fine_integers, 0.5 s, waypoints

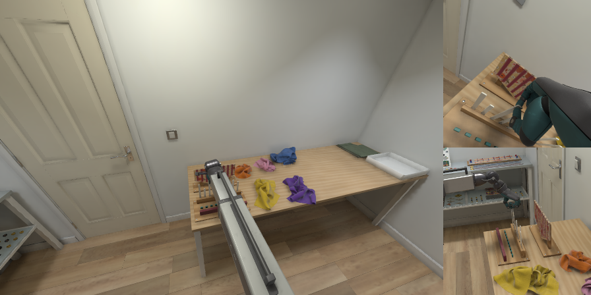R 761 56 994, -6 0 -100, 99 -10 -6, 0, tips 18 41 103, 20 52 102, 6 33 78, -8 29 71, -16 30 62. Base. Camera 42 150 1694, 83 -20 -51, -23 -97 0
76072,5597,99440,-22986,-20797,694,0,1804,4061,10305,2003,5193,10178,649,3303,7822,-792,2950,7112,-1623,2996,6182,0,0,0

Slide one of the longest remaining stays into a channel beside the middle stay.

79912,4083,110848,-22979,-20790,693,0,2092,5836,8988,2388,3615,8805,656,3175,7157,-775,2818,6453,-1633,3021,5850,-2,8,-2
